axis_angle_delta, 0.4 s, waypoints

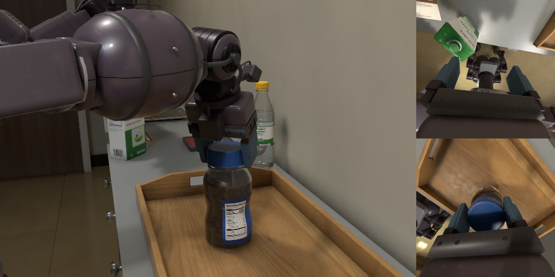R 700 -363 162, 22 26 -94, 77 -64 0, 65. L 577 106 285, 0 0 -100, 0 -100 0, 94. Camera 505 -1011 380, 23 93 -27, 97 -25 -2

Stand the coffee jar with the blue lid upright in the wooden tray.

right position: 0.0 0.0 0.2; rotation: 0.73 0.33 -0.60 0.8; gripper: 5.5
left position: 0.0 0.0 0.0
